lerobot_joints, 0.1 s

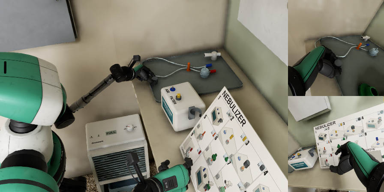R joints 42 73 -30 138 44 -35 99, 500 -100 143, 26 81 -52, 96 -19 20, 28, tips 15 17 125, 15 76 125, 6 44 74, -10 40 66, -21 39 60. L joints 9 31 23 123 5 -77 92, 528 486 29, 73 -9 -67, -12 -99 0, 21, tips 15 -22 124, 15 -72 125, 6 -44 74, -10 -40 66, -22 -39 60. Torso joints 174. Base. Camera 363 -643 867, 8 77 -64, 99 -15 -7
{"right_j1.pos": 42.3, "right_j2.pos": 73.5, "right_j3.pos": -30.0, "right_j4.pos": 138.1, "right_j5.pos": 44.2, "right_j6.pos": -35.3, "right_j7.pos": 98.6, "right_grip.pos": 29, "right_thumb_x.pos": 15.0, "right_thumb_y.pos": 16.7, "right_thumb_z.pos": 124.6, "right_index_x.pos": 15.2, "right_index_y.pos": 76.3, "right_index_z.pos": 125.3, "right_middle_x.pos": 6.0, "right_middle_y.pos": 43.8, "right_middle_z.pos": 74.4, "right_ring_x.pos": -10.0, "right_ring_y.pos": 40.1, "right_ring_z.pos": 66.3, "right_little_x.pos": -21.2, "right_little_y.pos": 39.0, "right_little_z.pos": 59.8, "left_j1.pos": 8.7, "left_j2.pos": 30.6, "left_j3.pos": 23.3, "left_j4.pos": 122.8, "left_j5.pos": 5.4, "left_j6.pos": -77.1, "left_j7.pos": 92.0, "left_grip.pos": 22, "left_thumb_x.pos": 15.3, "left_thumb_y.pos": -21.6, "left_thumb_z.pos": 124.0, "left_index_x.pos": 15.3, "left_index_y.pos": -71.8, "left_index_z.pos": 125.3, "left_middle_x.pos": 6.4, "left_middle_y.pos": -43.5, "left_middle_z.pos": 74.3, "left_ring_x.pos": -9.8, "left_ring_y.pos": -40.2, "left_ring_z.pos": 65.8, "left_little_x.pos": -21.5, "left_little_y.pos": -39.4, "left_little_z.pos": 59.6, "t1.pos": 173.7, "forward.pos": 0.0, "left.pos": 0.0, "turn_left.pos": 0.0}

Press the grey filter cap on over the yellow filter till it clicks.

{"right_j1.pos": 42.3, "right_j2.pos": 73.5, "right_j3.pos": -30.0, "right_j4.pos": 138.1, "right_j5.pos": 44.2, "right_j6.pos": -35.3, "right_j7.pos": 98.6, "right_grip.pos": 30, "right_thumb_x.pos": 15.0, "right_thumb_y.pos": 16.5, "right_thumb_z.pos": 124.6, "right_index_x.pos": 15.0, "right_index_y.pos": 76.4, "right_index_z.pos": 125.3, "right_middle_x.pos": 6.0, "right_middle_y.pos": 43.9, "right_middle_z.pos": 74.5, "right_ring_x.pos": -10.1, "right_ring_y.pos": 40.1, "right_ring_z.pos": 66.4, "right_little_x.pos": -20.5, "right_little_y.pos": 39.1, "right_little_z.pos": 59.9, "left_j1.pos": 8.7, "left_j2.pos": 30.7, "left_j3.pos": 23.3, "left_j4.pos": 122.8, "left_j5.pos": 5.4, "left_j6.pos": -77.1, "left_j7.pos": 92.0, "left_grip.pos": 17, "left_thumb_x.pos": 15.3, "left_thumb_y.pos": -24.6, "left_thumb_z.pos": 124.0, "left_index_x.pos": 15.3, "left_index_y.pos": -68.7, "left_index_z.pos": 125.2, "left_middle_x.pos": 6.4, "left_middle_y.pos": -43.5, "left_middle_z.pos": 74.4, "left_ring_x.pos": -9.8, "left_ring_y.pos": -40.2, "left_ring_z.pos": 65.3, "left_little_x.pos": -21.5, "left_little_y.pos": -38.8, "left_little_z.pos": 59.8, "t1.pos": 173.6, "forward.pos": 0.0, "left.pos": 0.0, "turn_left.pos": 0.0}
